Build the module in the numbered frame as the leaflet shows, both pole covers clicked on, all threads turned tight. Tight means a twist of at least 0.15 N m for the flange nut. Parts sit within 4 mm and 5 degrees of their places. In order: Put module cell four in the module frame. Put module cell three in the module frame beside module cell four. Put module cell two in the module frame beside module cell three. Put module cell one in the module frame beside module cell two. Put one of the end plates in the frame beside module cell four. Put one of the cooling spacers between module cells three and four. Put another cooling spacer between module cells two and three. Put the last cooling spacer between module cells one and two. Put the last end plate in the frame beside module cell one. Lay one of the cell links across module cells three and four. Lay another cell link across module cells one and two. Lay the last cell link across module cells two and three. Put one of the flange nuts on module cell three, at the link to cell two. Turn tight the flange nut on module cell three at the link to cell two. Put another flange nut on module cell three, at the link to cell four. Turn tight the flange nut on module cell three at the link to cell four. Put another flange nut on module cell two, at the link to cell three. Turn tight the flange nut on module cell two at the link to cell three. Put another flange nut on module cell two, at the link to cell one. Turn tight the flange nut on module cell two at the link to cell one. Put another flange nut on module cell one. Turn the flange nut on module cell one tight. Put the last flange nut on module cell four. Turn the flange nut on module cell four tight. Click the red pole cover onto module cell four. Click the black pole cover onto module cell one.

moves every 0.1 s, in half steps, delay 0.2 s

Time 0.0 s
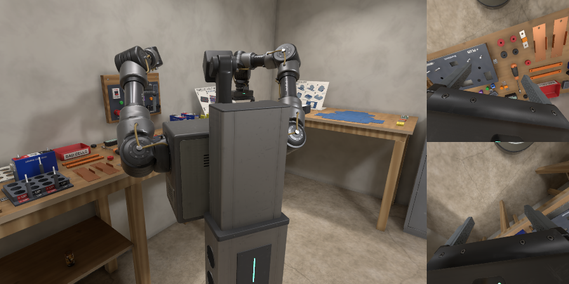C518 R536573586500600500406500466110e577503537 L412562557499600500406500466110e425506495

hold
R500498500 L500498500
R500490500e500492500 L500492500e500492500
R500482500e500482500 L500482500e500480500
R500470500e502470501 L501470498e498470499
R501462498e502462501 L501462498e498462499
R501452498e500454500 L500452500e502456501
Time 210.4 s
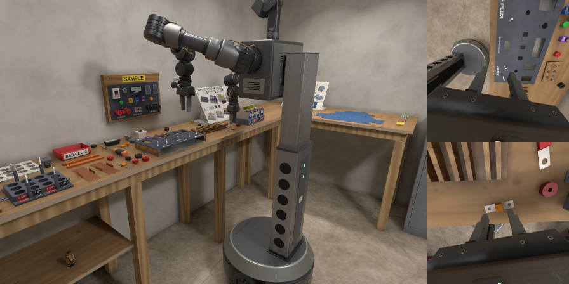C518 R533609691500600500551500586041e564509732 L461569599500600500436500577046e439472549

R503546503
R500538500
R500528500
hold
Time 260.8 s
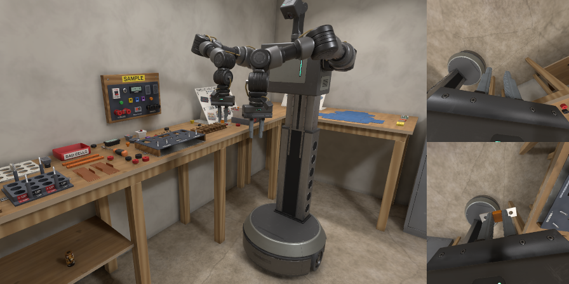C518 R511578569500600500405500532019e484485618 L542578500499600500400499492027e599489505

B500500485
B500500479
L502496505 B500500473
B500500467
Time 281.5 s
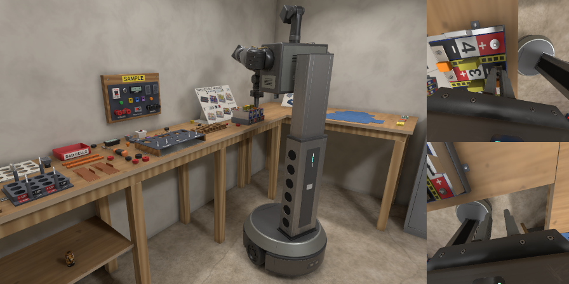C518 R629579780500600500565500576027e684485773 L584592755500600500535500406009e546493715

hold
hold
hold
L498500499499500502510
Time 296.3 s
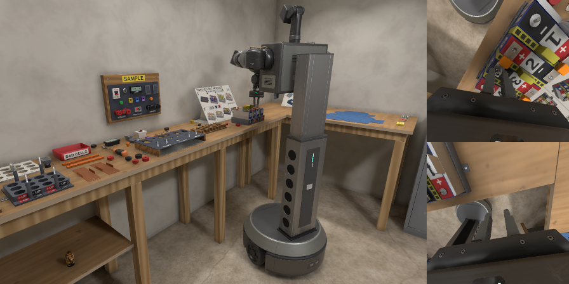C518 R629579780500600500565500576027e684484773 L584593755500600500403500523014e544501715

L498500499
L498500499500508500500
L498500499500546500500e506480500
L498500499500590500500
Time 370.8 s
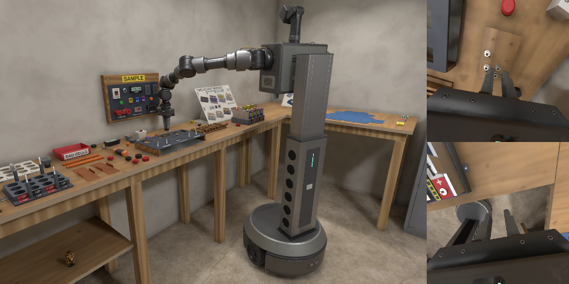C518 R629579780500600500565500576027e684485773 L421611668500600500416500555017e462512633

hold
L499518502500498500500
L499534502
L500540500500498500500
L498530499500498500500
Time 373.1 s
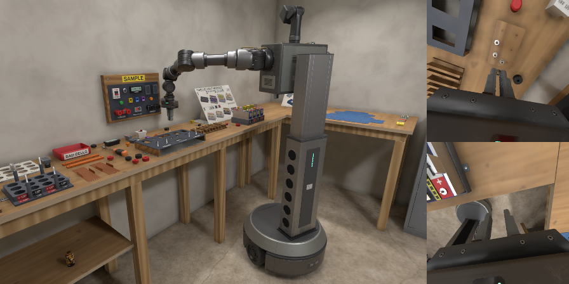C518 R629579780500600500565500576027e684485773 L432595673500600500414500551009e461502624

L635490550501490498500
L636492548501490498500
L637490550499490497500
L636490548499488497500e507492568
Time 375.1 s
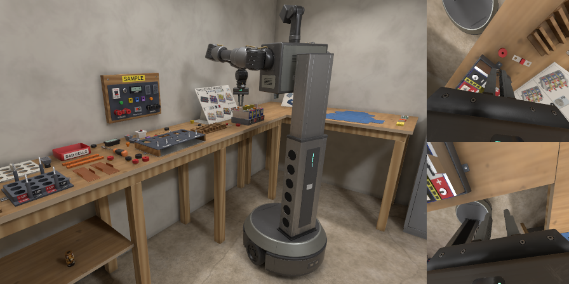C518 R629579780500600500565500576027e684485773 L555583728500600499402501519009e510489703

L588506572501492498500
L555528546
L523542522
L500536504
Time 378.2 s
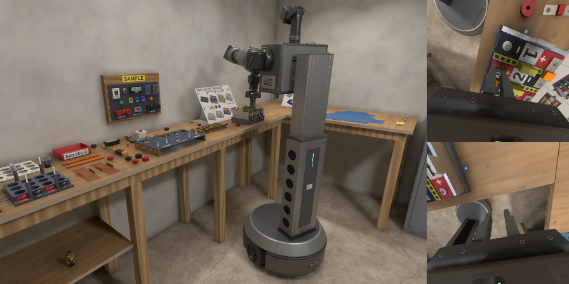C518 R629579780500600500565500576027e684485773 L576592744500600500439500579009e532492713

L499500497500630500500e511482500
L499500497500630500500
L499500497500630500500e500500500
L499500497500630500500e500500500
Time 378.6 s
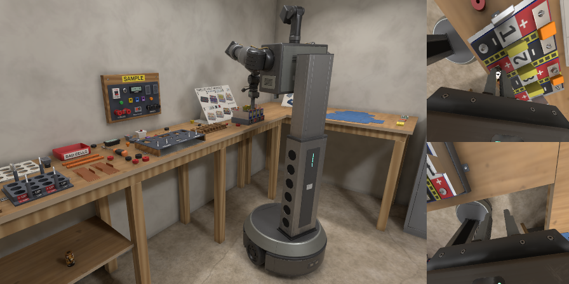C518 R629579780500600500565500576027e684485773 L575592744500600500509500600009e535488713

L499500497499628502500
L499500497499628502500e500500500
L497500497500628500500
L497500497498630499500e494504500
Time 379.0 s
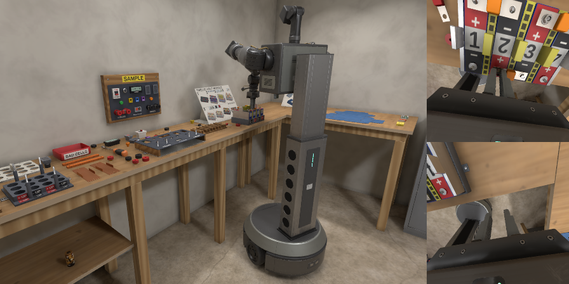C518 R629579780500600500565500576027e684485773 L575592744499600501587500550009e536487713

L497500497498628499500e500500500
L499500497500628500500e500502500
L499500497500628500500e500502500
L498500499500630500500
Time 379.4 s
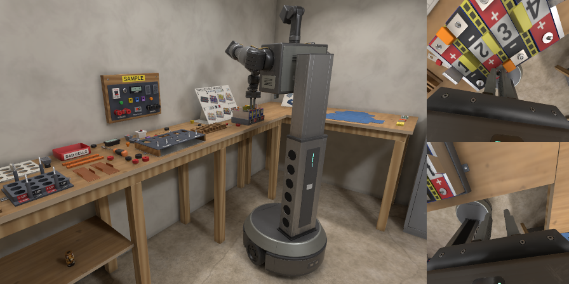C518 R629579780500600500565500576027e684485773 L575592744500600500598500478009e535487713

L498500499497628501500e502500501
L498500499499620502500e502502501
L499500497500580500500
L499500497500538500500
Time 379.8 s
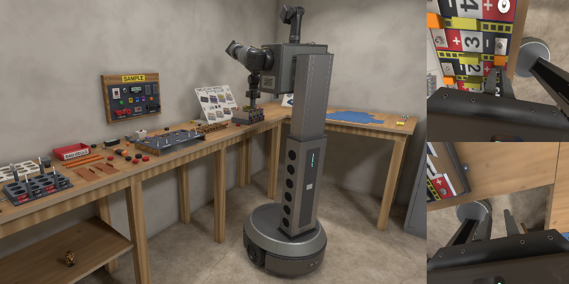C518 R629579780500600500565500576027e684485773 L575592744500600500549500413009e536487713

hold
hold
L499500497500500500510
L499500497500498500505
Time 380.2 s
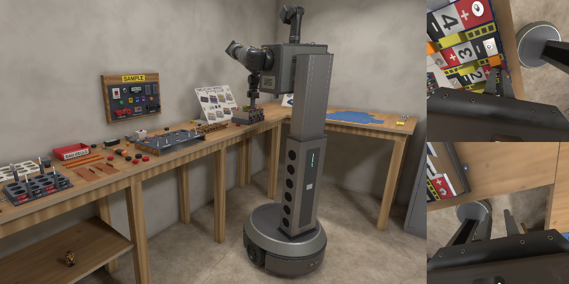C518 R629579780500600500565500576027e684485773 L575593744500600501534501406009e535487713

hold
hold
L500498500
hold
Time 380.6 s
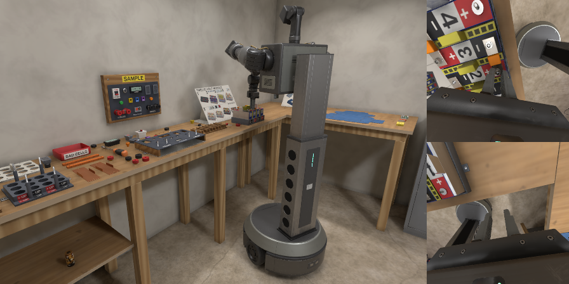C518 R629579780500600500565500576027e684485773 L575593744500600501535501406014e535487713

L500498500500492500500
L500498500500452500500
L502494501500404500500
L500492500500374500500
L500492500500366500500
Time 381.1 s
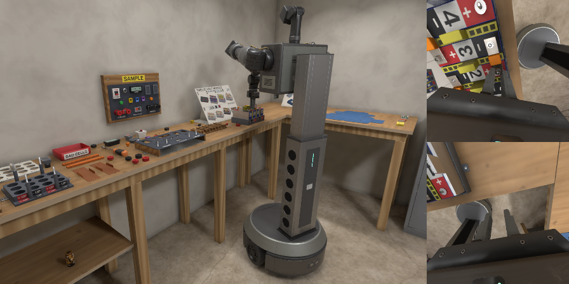C518 R629579780500600500565500576027e684485773 L575592744500600500551501414014e534489713

L500496500500364500500
L500498500500364500500
L500500500500366500500
L501500498500364500500e494512500
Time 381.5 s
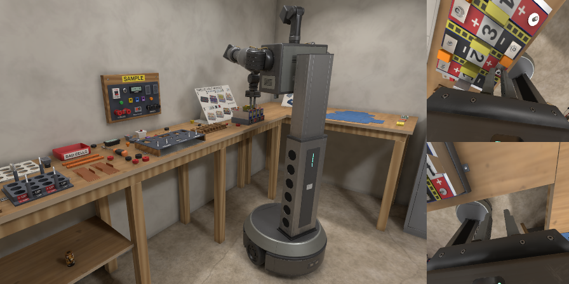C518 R629579780500600500565500576027e684485773 L575591744500600500600500496014e530495712

L501500498500364500500e500504500
L500498500499364502500e502492501
L501500498499366502500e502498501
L500500500500364500500e500496500
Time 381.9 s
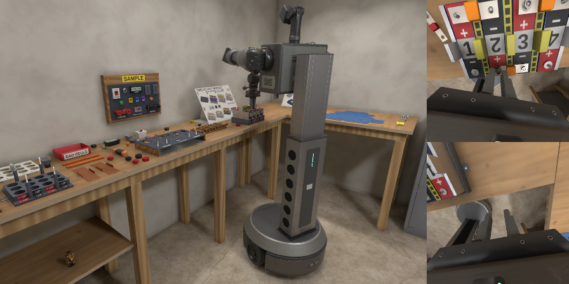C518 R629579780500600500565500576027e684485773 L575591744500600500574500567014e529497712

L500500500500366500500e500500500
L498502499500366500500e500502500
L500506500500364500500e502504501
L500510500500364500500e500508500
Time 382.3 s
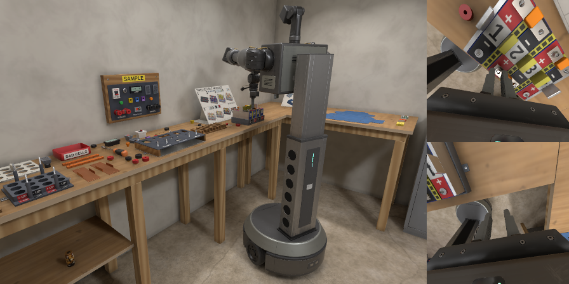C518 R629579780500600500565500576027e684485773 L575591744500600500483500599014e530497712

L500508500500364500500e500506500
L500504500500370500500e500508500
L500498500500394500500
L501500498500426500486
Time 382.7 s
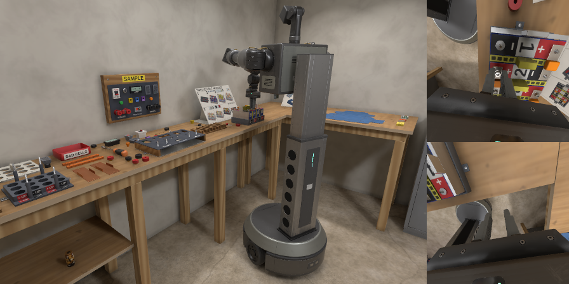C518 R629579780500600500565500576027e684485773 L575592744500600500419500558014e530498712

L499500497500462500500
hold
hold
L500498500500508500500
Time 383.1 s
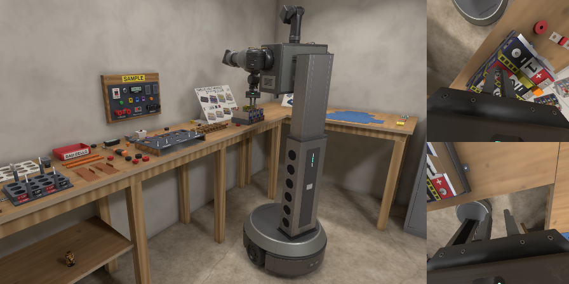C518 R629579780500600500565500576027e684485773 L575592744500600500401500517009e529500712

L500498500500546500500
L500500500500590500500
L500500500500618500500e516464502
L500500500500626500500
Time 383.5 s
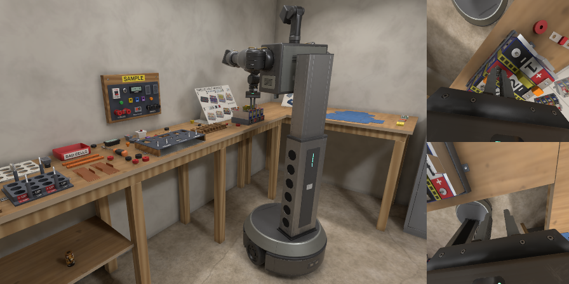C518 R629579780500600500565500576027e684485773 L575592744500600500410500543009e529499712

L500500500500628500500
L500500500500628500500
L501500498500626500500
L501500498500626500500e523464501
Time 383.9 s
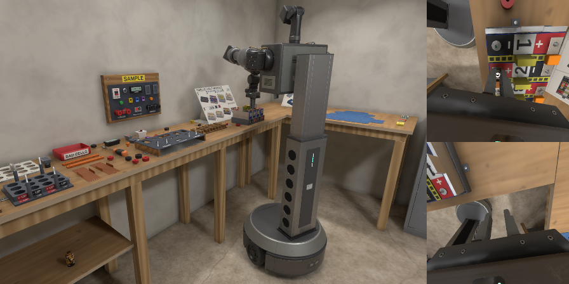C518 R629579780500600500565500576027e684485773 L575592744500600500462500592009e532492713

L501500498500626500500e517474500
L501500496500626500500e511484500
L501500496500628500500e500502500
L501500496498628499500
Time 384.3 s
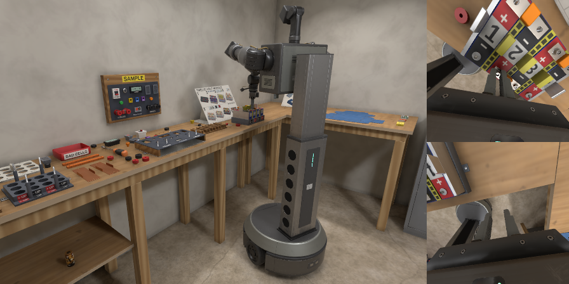C518 R629579780500600500565500576027e684485773 L575592744500600501543500590009e535487713

L500500496498626499500e500500500
L500500496500626500500e502498501
L500500496500628500500e496506500
L500500496497628501500e502502501
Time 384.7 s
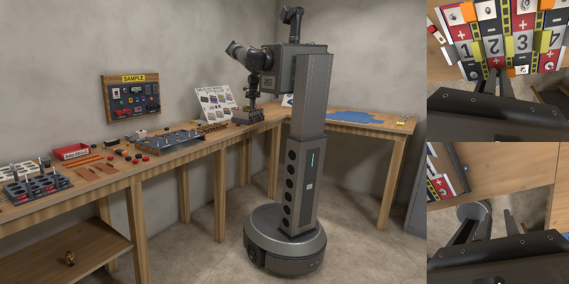C518 R629579780500600500565500576027e684485773 L575592745500600501598500519009e535487713

L500500496497626501500e500502500
L500500496500626500500e500502500
L498500495500628500500e500500500
L497500497498620499500e500500500
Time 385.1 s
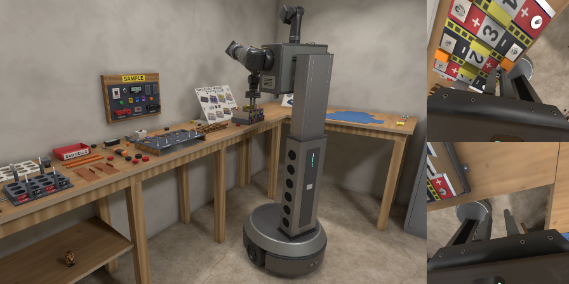C518 R629579780500600500565500576027e684485773 L576593744500600501580501439009e535487713

L497500497497580501500
hold
hold
L496500499500500500500
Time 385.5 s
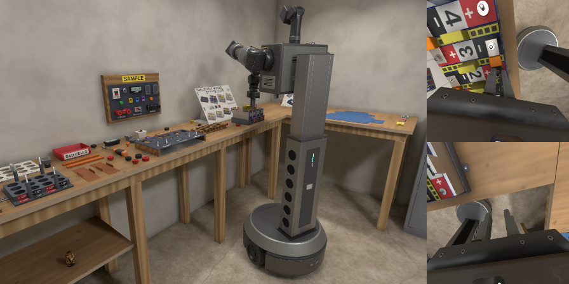C518 R629579780500600500565500576027e684485773 L576593744500600500534500406009e536487713

hold
hold
L496500499499498502510
L496500499499498502505
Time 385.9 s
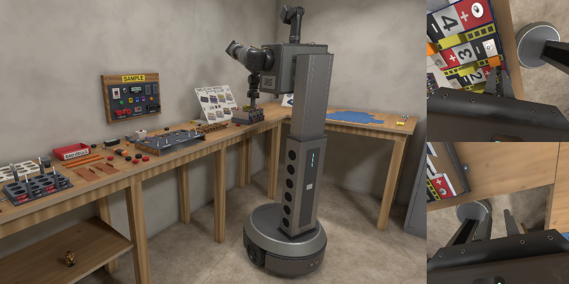C518 R629579780500600500565500576027e684485773 L576593744500600501534500406009e536487713

hold
hold
L501498498500472500500
L501494498500426500500
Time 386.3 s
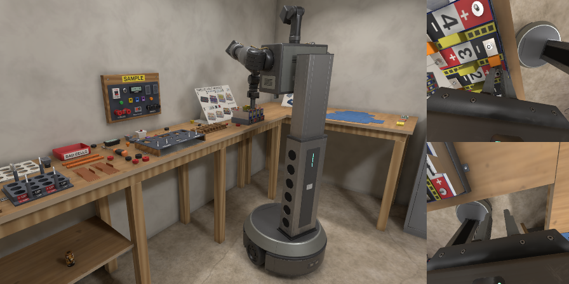C518 R629579780500600500565500576027e684485773 L575593744500600500534500406014e536487713

L500492500500386500500
L497492501500368500500
L498494499500364500500
L500496500500364500500
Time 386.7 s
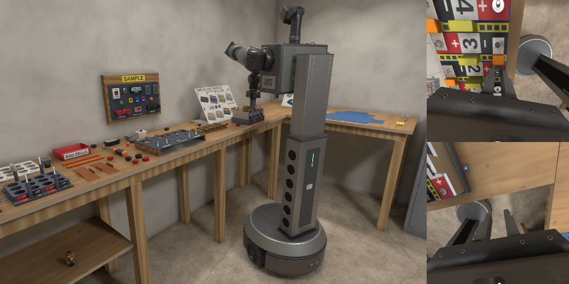C518 R629579780500600500565500576027e684485773 L575591744500600500582500443014e533491712

L500498500500364500500
L500500500500364500500e494520500
L501500498499364502500e496510500
L500500500499366502500e502498501
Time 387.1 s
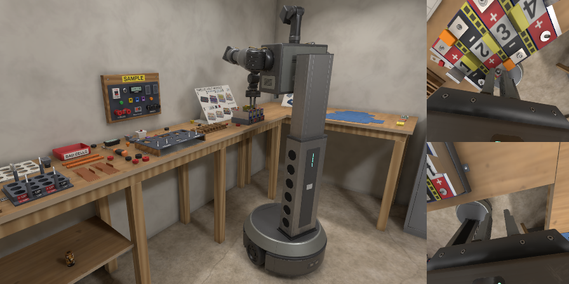C518 R629579780500600500565500576027e684485773 L575591744500600500595500530014e529497712

L501500498500364500500e498502499
L500500500502364501500e500496500
L501500498500364500500
L500500500499366502500e504500501
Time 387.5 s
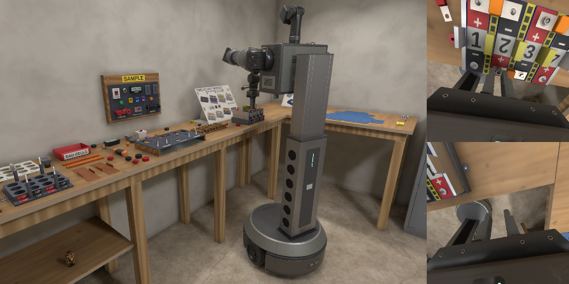C518 R629579780500600500565500576027e684485773 L575591744500600500547500588014e529497712

L498504499500366500500e500500500
L500508500500366500500e502496501
L500510500500364500500e502508501
L500508500500364500500e502508501
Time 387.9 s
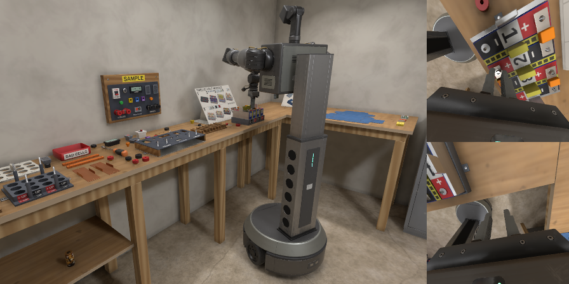C518 R629579780500600500565500576027e684485773 L575591744500600500461500592014e529497712

L500502500500382500500e498512499
L501500498500410500500
L500498500500446500486
L500500500500474500500
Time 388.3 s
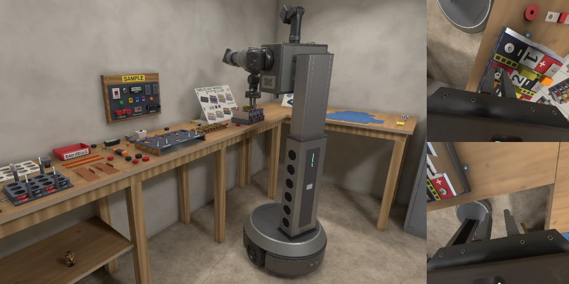C518 R629579780500600500565500576027e684485773 L575593744500600500404500528014e529500712

hold
hold
L498500499500526500500
L498500499500570500500e508480501
